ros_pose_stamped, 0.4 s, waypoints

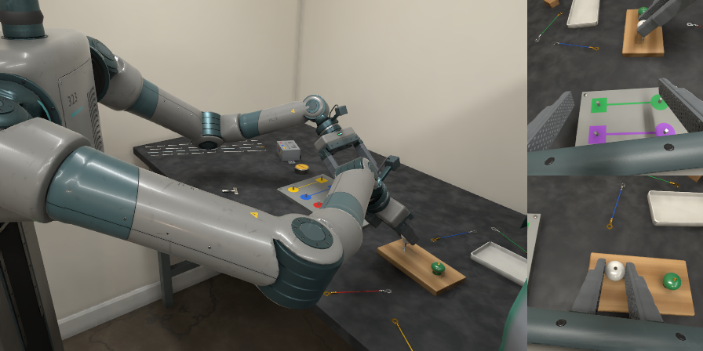R 813 43 63, 65 25 -72, 36 -93 0, 29. L 768 244 100, 45 -62 -64, -81 -59 -1, 124. Base. Camera 376 -761 617, 10 90 -43, 99 -10 3
right_pose: {position: {x: 0.8130, y: 0.0433, z: 0.0633}, orientation: {x: -0.912, y: -0.169, z: -0.368, w: 0.069}}
right_gripper: {position: 0.0286}
left_pose: {position: {x: 0.7677, y: 0.2435, z: 0.0999}, orientation: {x: 0.806, y: -0.412, z: 0.380, w: 0.191}}
left_gripper: {position: 0.1244}
base: {forward: 0.0000, left: 0.0000, turn_left: 0.000}

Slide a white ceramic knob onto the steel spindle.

right_pose: {position: {x: 0.8132, y: 0.0432, z: 0.0608}, orientation: {x: -0.911, y: -0.169, z: -0.368, w: 0.069}}
right_gripper: {position: 0.0004}
left_pose: {position: {x: 0.7675, y: 0.2435, z: 0.1003}, orientation: {x: 0.806, y: -0.412, z: 0.380, w: 0.191}}
base: {forward: -0.0002, left: 0.0002, turn_left: 0.000}
